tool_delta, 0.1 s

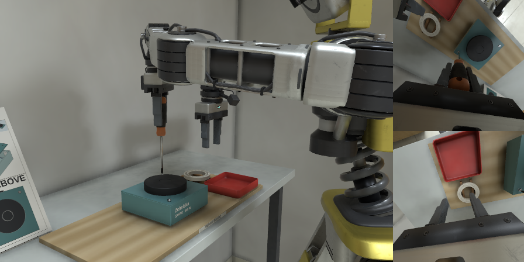R 45 234 1019, 0 100 0, -57 0 -82, 51. L -92 147 893, 1 100 0, -19 0 -98, 33. Base. Camera 368, 0 19 98, 100 0 0

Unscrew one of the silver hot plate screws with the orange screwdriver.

R500500500 L500500500500500557490 B500500500
